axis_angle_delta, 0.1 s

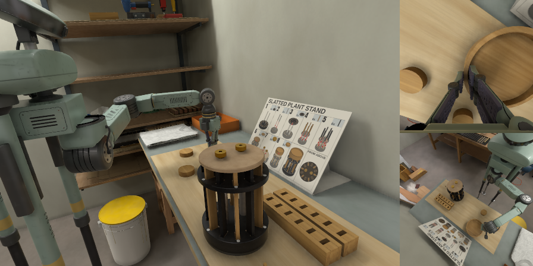R 694 248 868, 1 0 -100, 58 -82 1, 10. Base. Camera 394 -708 1272, 24 92 -31, 96 -28 -9

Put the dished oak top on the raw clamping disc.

position: 0.0 0.0 0.9; rotation: 0.18 -0.47 0.86 0.1; gripper: 0.0
base: 0.0 0.0 0.0
